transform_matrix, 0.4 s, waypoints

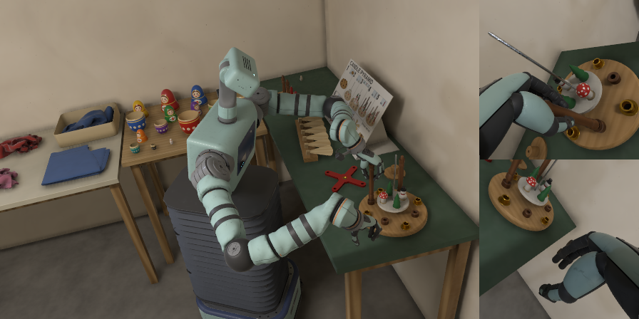R 573 -274 942, -1 0 -100, 72 70 0, 35, tips 12 15 104, 18 63 106, 4 63 105. L 561 18 943, -2 2 -100, -100 -1 2, 11, tips 13 -27 104, 17 -51 105, 3 -50 105. Base. Camera 674 -1178 1897, -37 74 -57, 93 34 -16
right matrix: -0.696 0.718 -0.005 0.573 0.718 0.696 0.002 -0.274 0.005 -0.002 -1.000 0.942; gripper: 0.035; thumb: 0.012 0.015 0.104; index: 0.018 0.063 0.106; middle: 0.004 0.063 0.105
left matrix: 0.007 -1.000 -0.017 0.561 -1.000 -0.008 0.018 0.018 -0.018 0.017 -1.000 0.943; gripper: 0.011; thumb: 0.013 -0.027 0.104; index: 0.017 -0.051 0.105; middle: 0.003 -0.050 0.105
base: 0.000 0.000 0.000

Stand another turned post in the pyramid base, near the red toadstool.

right matrix: -0.696 0.718 -0.005 0.574 0.718 0.696 0.001 -0.274 0.004 -0.003 -1.000 0.942; thumb: 0.013 0.015 0.104
left matrix: 0.007 -1.000 -0.019 0.562 -1.000 -0.008 0.019 0.018 -0.019 0.019 -1.000 0.924; gripper: 0.000; thumb: 0.014 -0.040 0.100; index: 0.017 -0.043 0.102; middle: 0.004 -0.046 0.104
base: 0.000 0.001 0.000
